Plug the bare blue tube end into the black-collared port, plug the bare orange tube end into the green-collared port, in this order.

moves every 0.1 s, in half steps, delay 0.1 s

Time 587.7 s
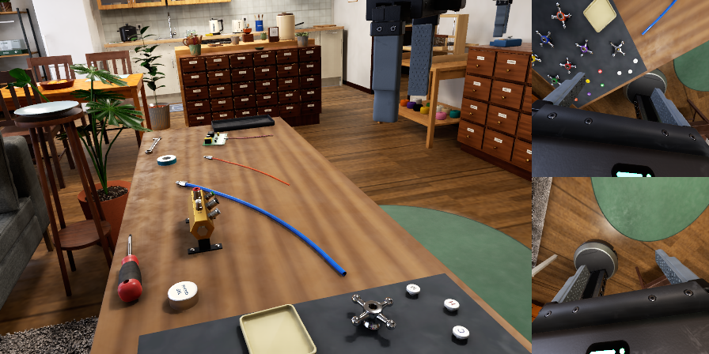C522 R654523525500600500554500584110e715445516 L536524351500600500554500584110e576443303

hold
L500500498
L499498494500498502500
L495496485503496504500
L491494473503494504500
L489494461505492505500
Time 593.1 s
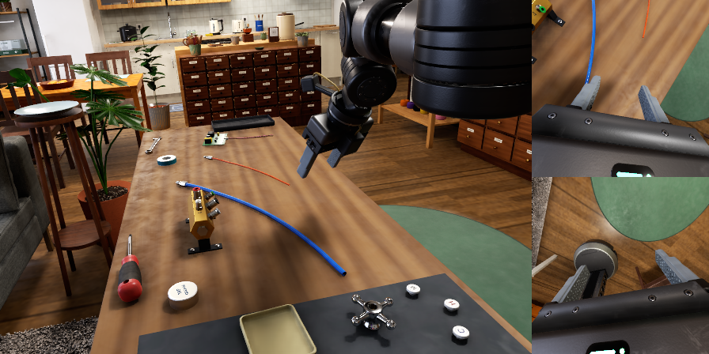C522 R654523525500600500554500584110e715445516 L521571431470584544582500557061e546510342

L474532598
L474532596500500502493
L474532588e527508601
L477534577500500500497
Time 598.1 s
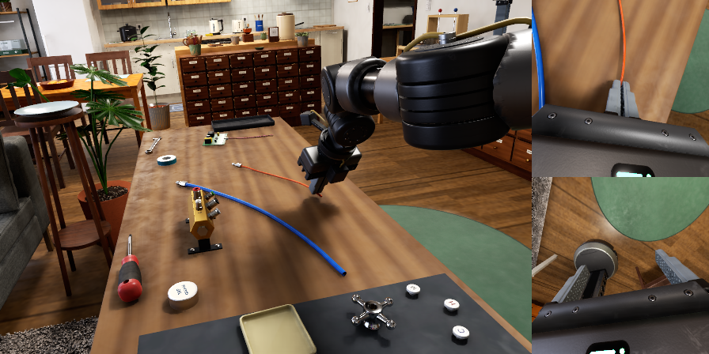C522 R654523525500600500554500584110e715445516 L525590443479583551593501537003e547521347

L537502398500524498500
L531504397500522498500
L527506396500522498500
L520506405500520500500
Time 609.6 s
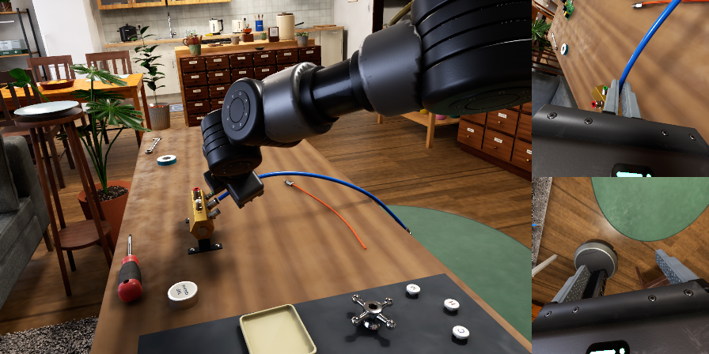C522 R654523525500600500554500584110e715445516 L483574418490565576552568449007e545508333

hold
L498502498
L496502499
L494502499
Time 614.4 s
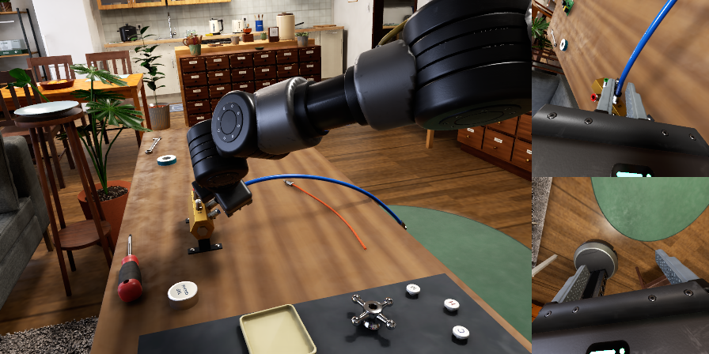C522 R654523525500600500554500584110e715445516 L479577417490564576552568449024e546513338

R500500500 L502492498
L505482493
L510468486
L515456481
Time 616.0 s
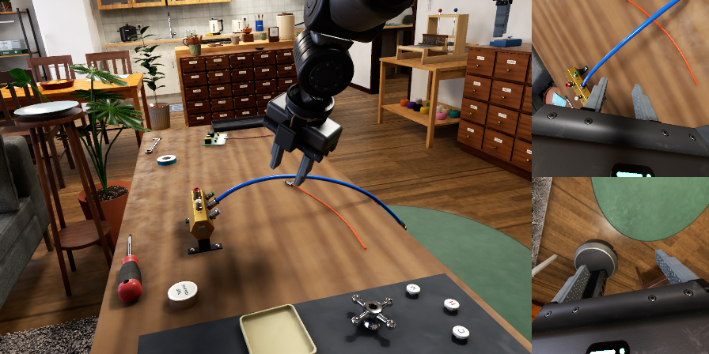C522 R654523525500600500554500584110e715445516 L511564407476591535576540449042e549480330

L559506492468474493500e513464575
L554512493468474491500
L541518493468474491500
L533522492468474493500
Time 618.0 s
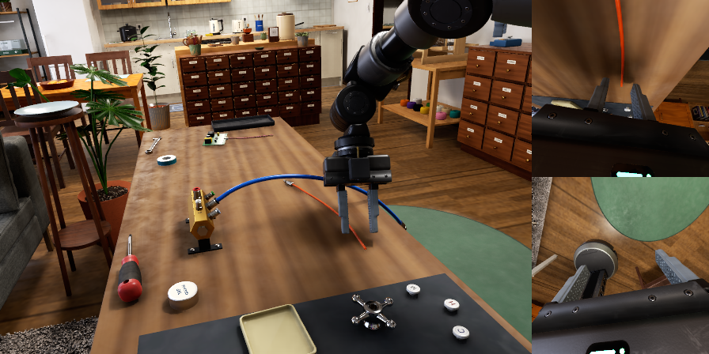C522 R654523525500600500554500584110e715445516 L538590399498587450600500496037e564496389

hold
hold
L500502500
L500506498
L500510498
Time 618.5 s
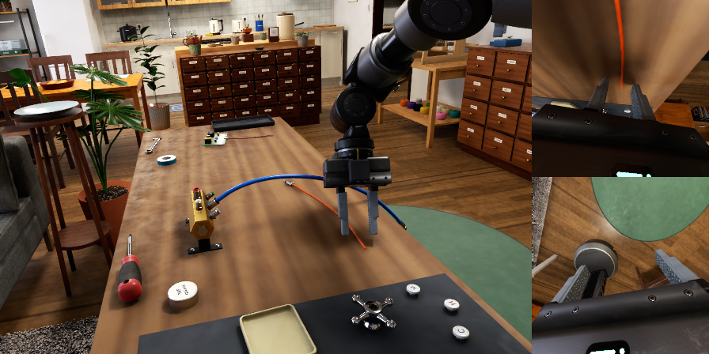C522 R654523525500600500554500584110e715445516 L537591399498587450600500496037e564496389

L500510498
L502510498
L500508498
L500506498
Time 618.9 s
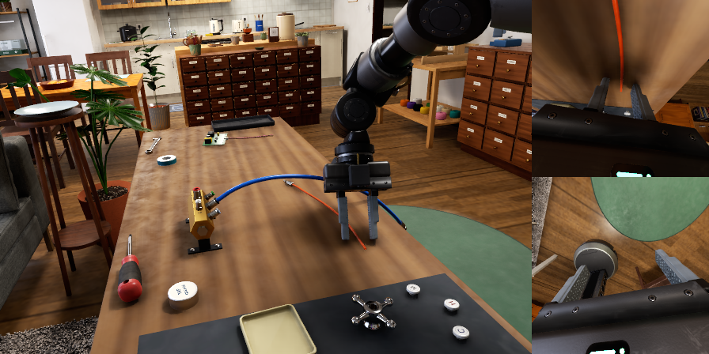C522 R654523525500600500554500584110e715445516 L538593399498587450600500496037e563498389

L500506498
L500500500
hold
hold
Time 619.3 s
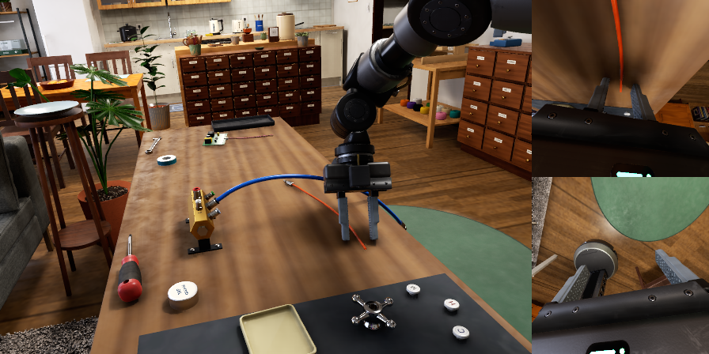C522 R654523525500600500554500584110e715445516 L538593399498587450600500496037e563498389

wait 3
L500500498500500500463
hold
hold
L498500500
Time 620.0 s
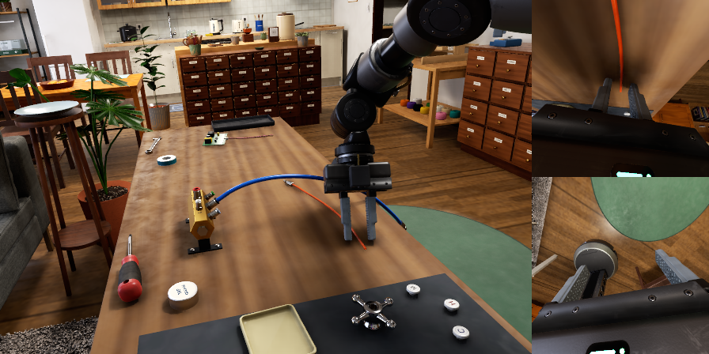C522 R654523525500600500554500584110e715445516 L538593398498587450600500496022e563498389

hold
hold
hold
hold
L500496500
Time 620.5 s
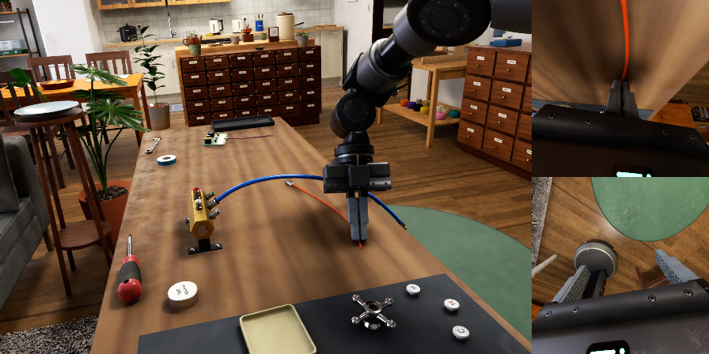C522 R654523525500600500554500584110e715445516 L537593399498587450600500496003e563498389

L498492500502502500500
L494484501504504501500
L492478501509508503500
L488470502513514506500
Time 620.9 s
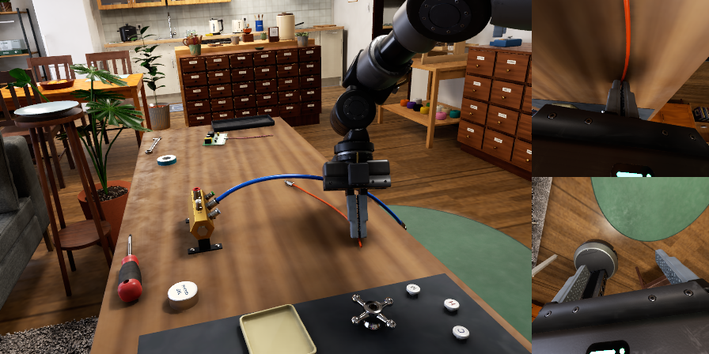C522 R654523525500600500554500584110e715445516 L537592399497587451600501495003e563496388

L482464503519518507500
L480460503521522507500
L479458506523524506500
L477456506526526508500
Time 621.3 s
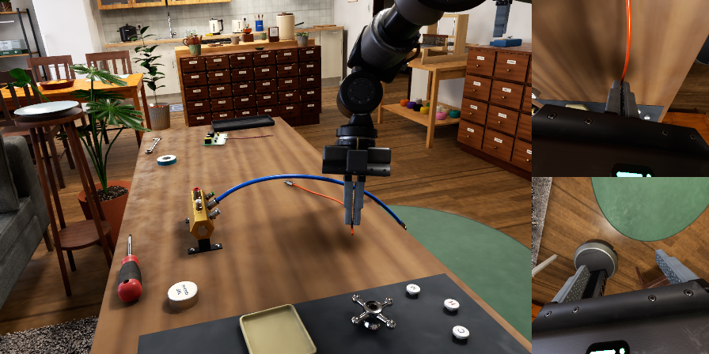C522 R654523525500600500554500584110e715445516 L533584399486593465598507480003e557483374

L475456506526526508500
L473458509526526510500e480470418
L469462509526526510500e480482418
L462464513526526508500e480494420
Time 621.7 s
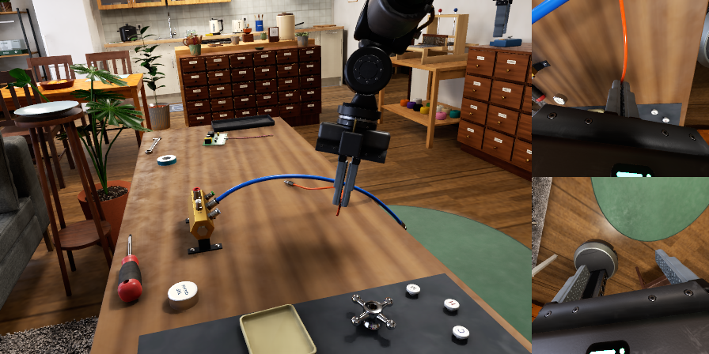C522 R654523525500600500554500584110e715445516 L528575401475596486592519465003e553476358

L456466518526526508500e481506422
L449470521526526510500e479524422
L443472524526526510500e482526430
L441474524526526510500
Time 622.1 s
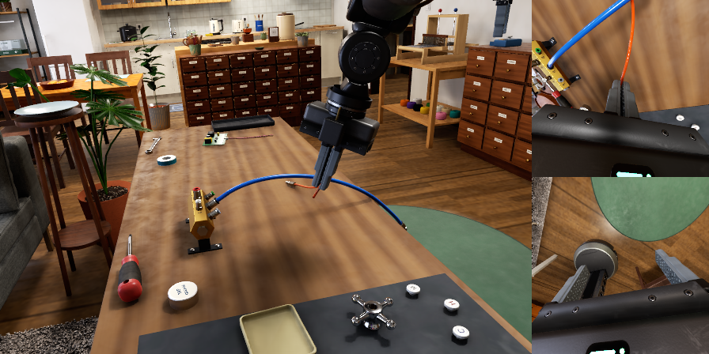C522 R654523525500600500554500584110e715445516 L518568405469595509582531453003e549479342

L440474526526526510500
L440480528526526510500
L439484533526526508500
L438492539524524508500
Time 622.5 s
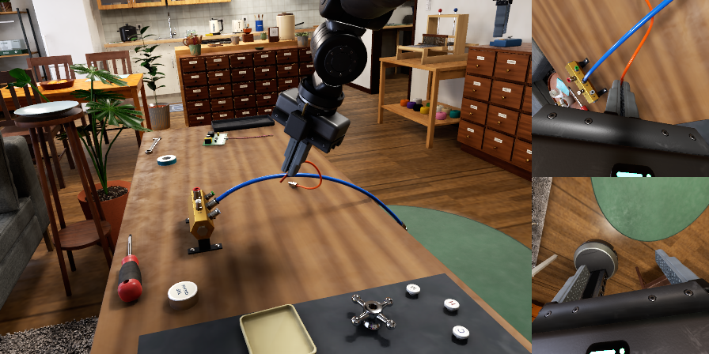C522 R654523525500600500554500584110e715445516 L506563411467589532570545445003e548483333

L434498544524522508500
L439510545520520509500e494536511
L443518544517518507500e494538525
L454526542515516506500e495540529
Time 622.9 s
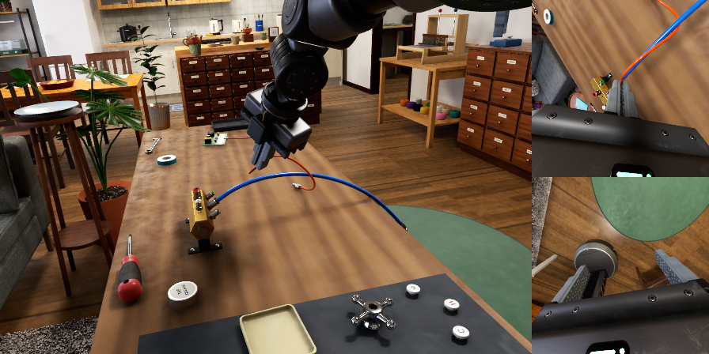C522 R654523525500600500554500584110e715445516 L494563418468582548560556443003e547488334

L464530537513512504500
L476530528509508503500
L485528521506506501500
L492520514504504501500
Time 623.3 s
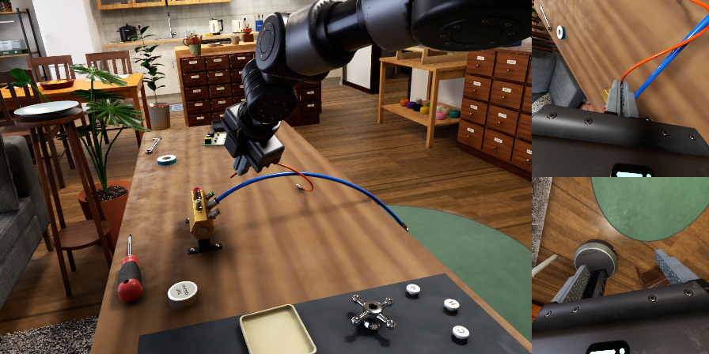C522 R654523525500600500554500584110e715445516 L485569426471576558553563443003e546498341

L497512507
L498506502
hold
hold
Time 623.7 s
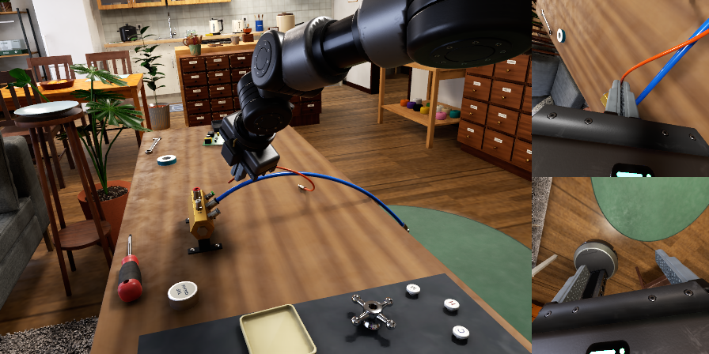C522 R654523525500600500554500584110e715445516 L484571428472575559552564443003e546500342

hold
L496502499
L491506497
L483512497
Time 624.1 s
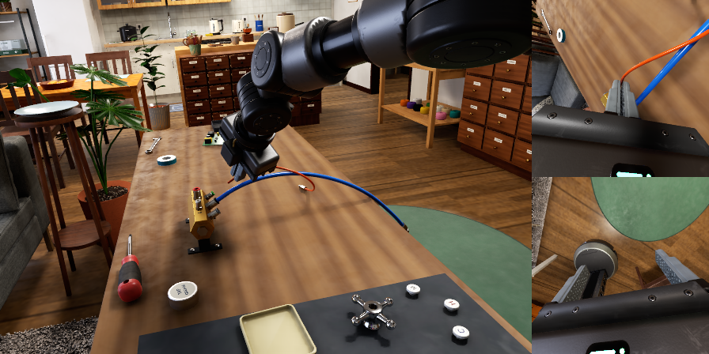C522 R654523525500600500554500584110e715445516 L484572427472575559552564443003e546500343

L479514495
L477514496
L479510495
L485506496
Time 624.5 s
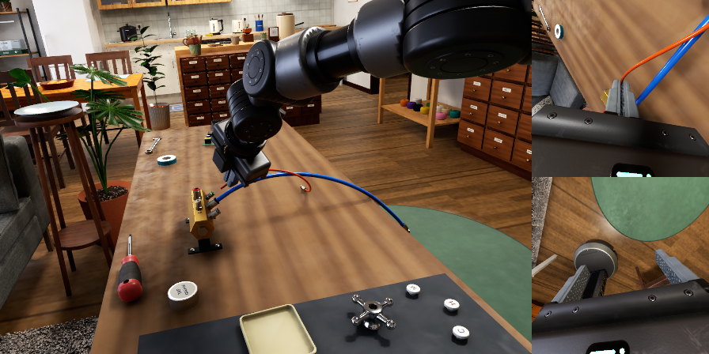C522 R654523525500600500554500584110e715445516 L480574427472575559552564443003e546503346

L493504497
L498502498
hold
hold
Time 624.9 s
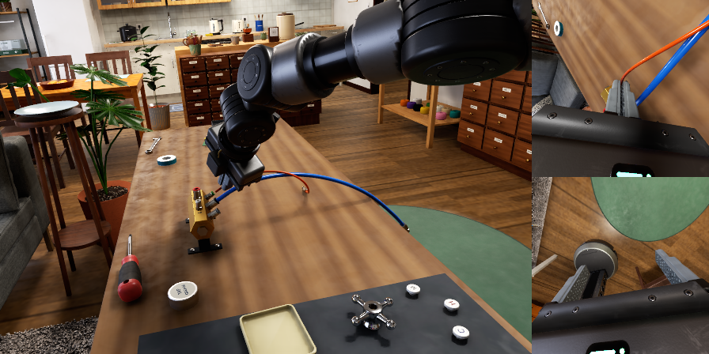C522 R654523525500600500554500584110e715445516 L478575426472575559552564443003e546504347

L498500500
L496502499
L494502499
L496502499
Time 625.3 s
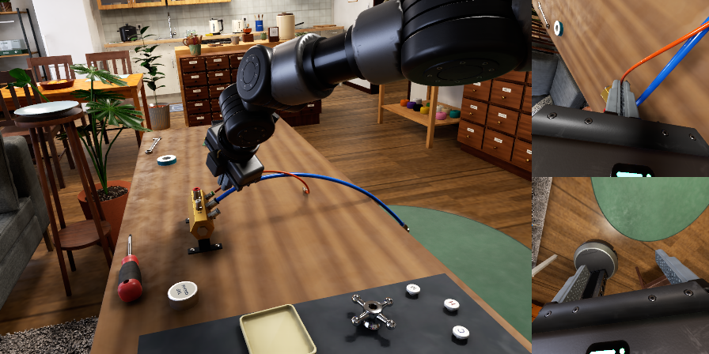C522 R654523525500600500554500584110e715445516 L478576426472575559552564443003e546505347

L496502499
L496502499
L496502499
L496504499
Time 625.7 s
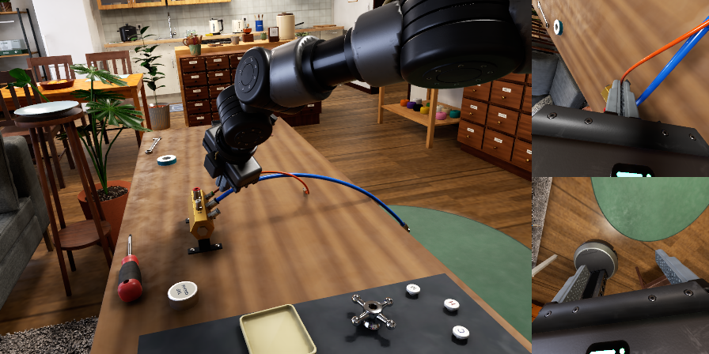C522 R654523525500600500554500584110e715445516 L477576426472575559552564443003e546505348

hold
hold
L496502499
L492504499
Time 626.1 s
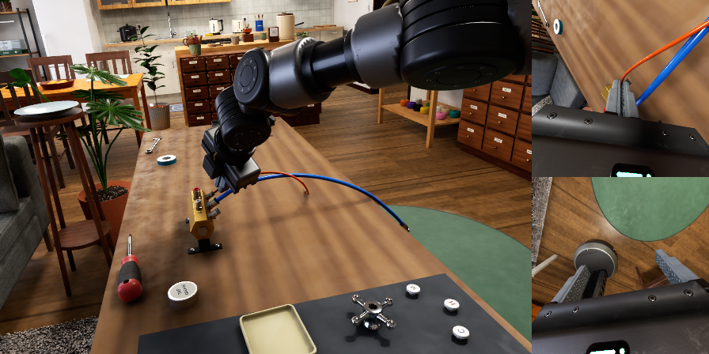C522 R654523525500600500554500584110e715445516 L476576426472575559552564443003e546506348

L489506498
L485508496
L483510497
L483512497
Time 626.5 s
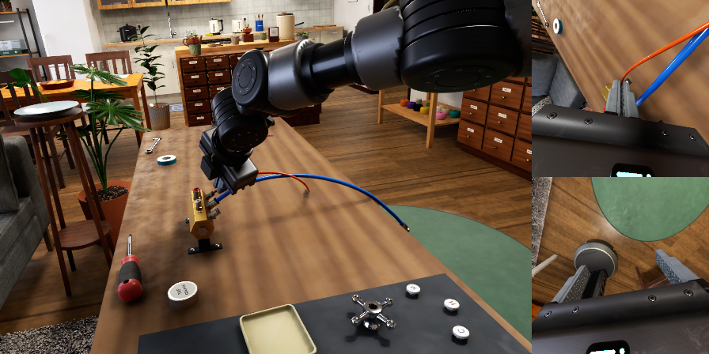C522 R654523525500600500554500584110e715445516 L476576426473575560552564443003e547507350

L481514495
L479514495
hold
hold
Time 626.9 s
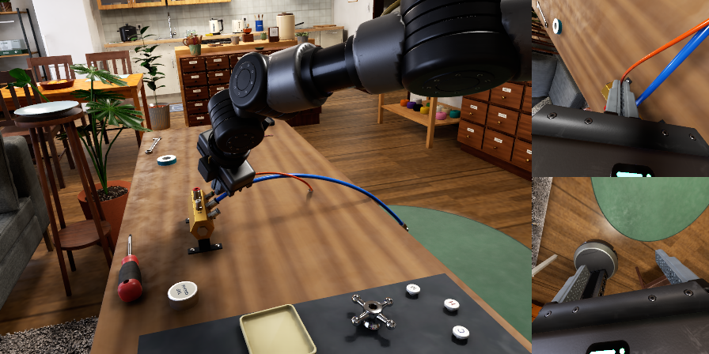C522 R655523525500600500554500584110e715445516 L474577425473575560552564443003e547509352

hold
hold
L494506499
L498502500
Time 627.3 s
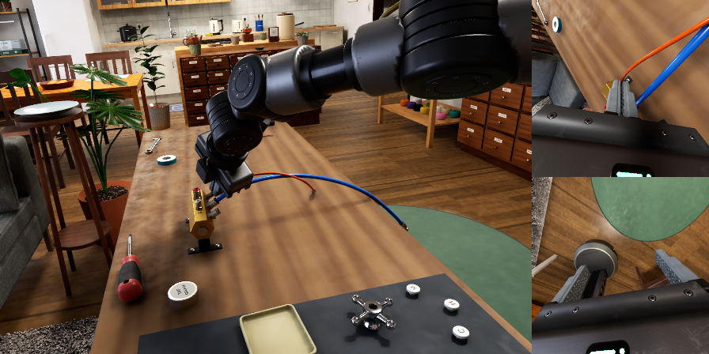C522 R654523525500600500554500584110e715445516 L474578425473575560552564443003e547509352

L502500502
L505498503
hold
hold
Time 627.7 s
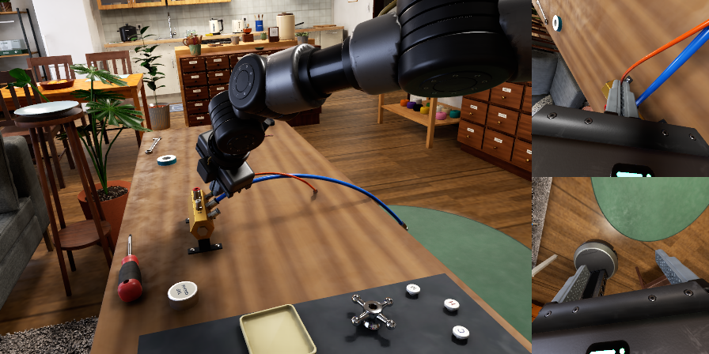C522 R654523525500600500554500584110e715445516 L474578425471575559552564443003e547507350

hold
L504498501
L504498501500500500512
hold
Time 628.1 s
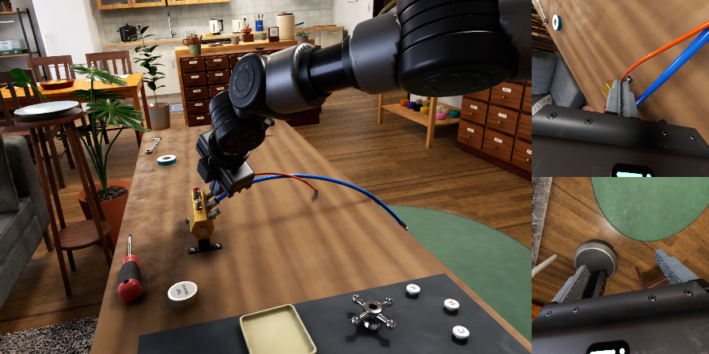C522 R654523525500600500554500584110e715445516 L474577425471575559552564443003e547507350

hold
hold
hold
L502494498
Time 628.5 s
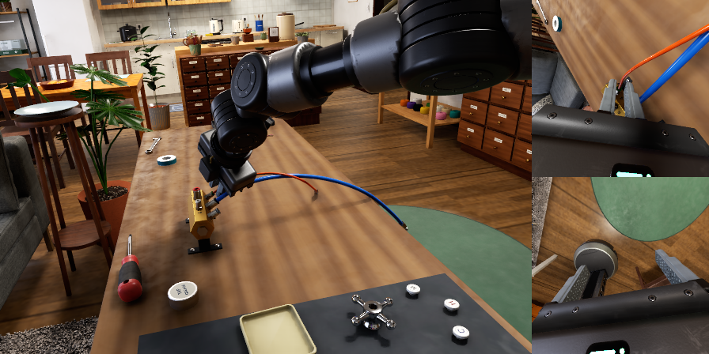C522 R654523525500600500554500584110e716445516 L475577426471575559552564443015e547507350

L505486495
L509472492
L516462489
L522448486
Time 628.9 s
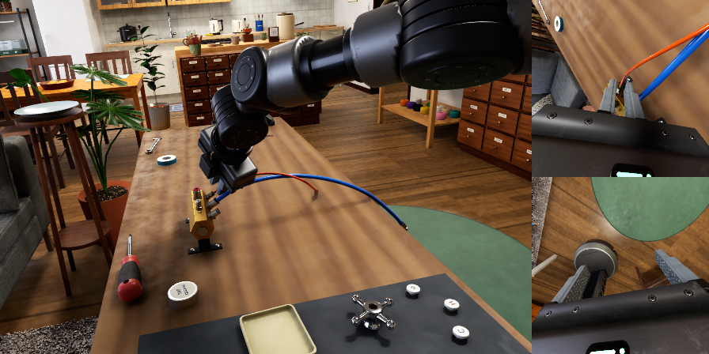C522 R654523525500600500554500584110e715445516 L476573424471575559552564443015e546503345

L526440485500502500511
L529434489
L532434495500500498522e505448469
L533438503e508450474
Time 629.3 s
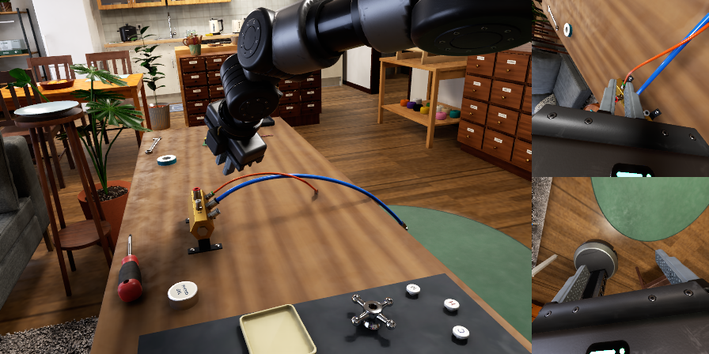C522 R654523525500600500554500584110e715445516 L480563422471575559551564443015e546495338

L531446505500500500510e507458481
L523462504
L514476502
L506490501
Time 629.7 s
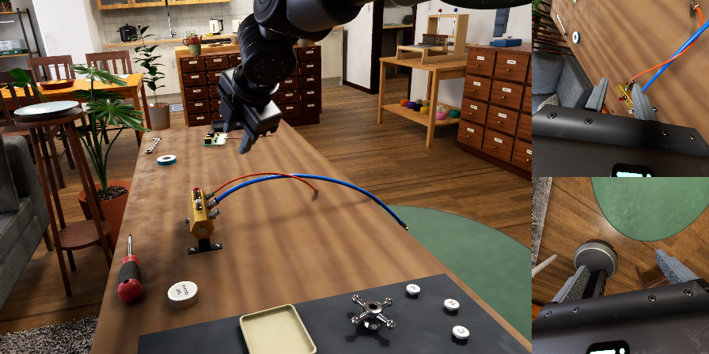C522 R654523525500600500554500584110e715445516 L487551422471575559551564443040e547486334

hold
hold
hold
hold
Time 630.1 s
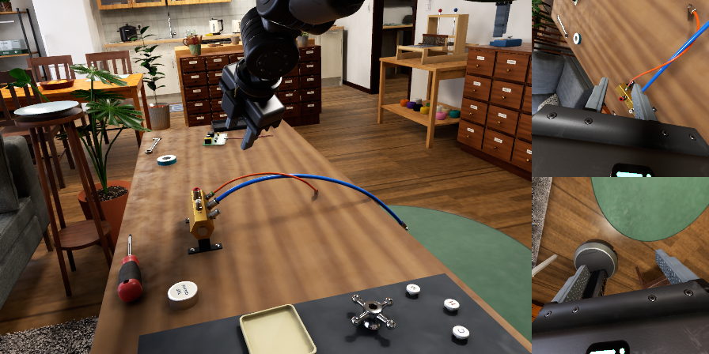C522 R654523525500600500554500584110e715445516 L487550423471575559552564443040e547486334

hold
hold
hold
hold
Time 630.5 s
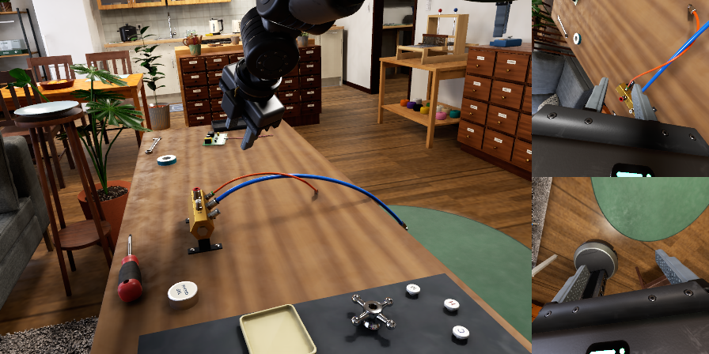C522 R654523525500600500554500584110e715445516 L487550423471575559552564443040e547486334

hold
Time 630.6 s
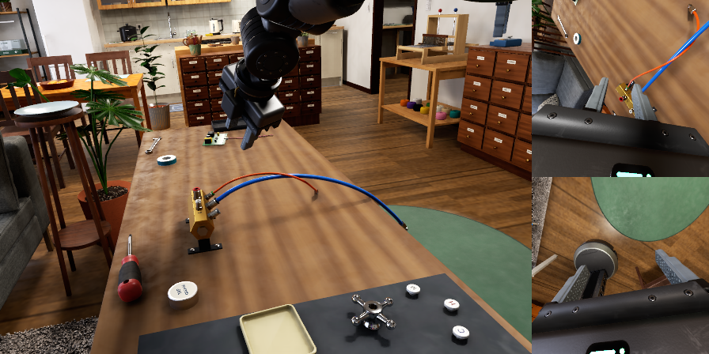C522 R654523525500600500554500584110e715445516 L487550423471575559552564443040e547486334

L500498500
done
